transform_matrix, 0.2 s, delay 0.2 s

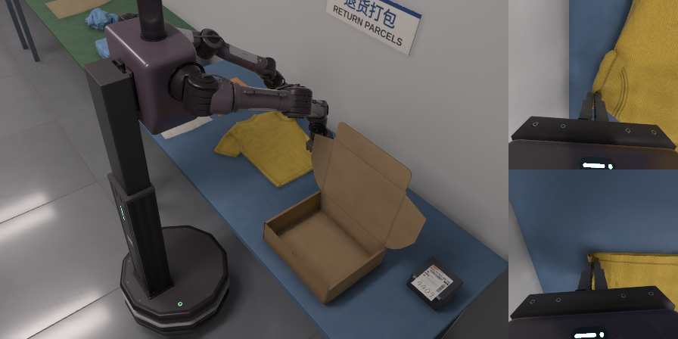R 633 -235 834, 27 1 -96, -96 -1 -27, 4. L 720 98 850, 47 -1 -88, -88 -1 -47, 4. Base. Camera -424 -1102 2042, 45 56 -70, 80 -60 4
right matrix: 0.012 -0.962 0.272 0.633 -1.000 -0.011 0.005 -0.235 -0.002 -0.272 -0.962 0.834; gripper: 0.004
left matrix: 0.005 -0.885 0.466 0.720 -1.000 -0.008 -0.006 0.098 0.009 -0.466 -0.885 0.850; gripper: 0.004
base: 0.000 0.000 0.000

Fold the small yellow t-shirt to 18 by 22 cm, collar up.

right matrix: 0.011 -0.962 0.272 0.633 -1.000 -0.011 0.003 -0.236 0.000 -0.272 -0.962 0.834; gripper: 0.006
left matrix: 0.007 -0.884 0.468 0.722 -1.000 -0.010 -0.003 0.099 0.007 -0.468 -0.884 0.850; gripper: 0.000
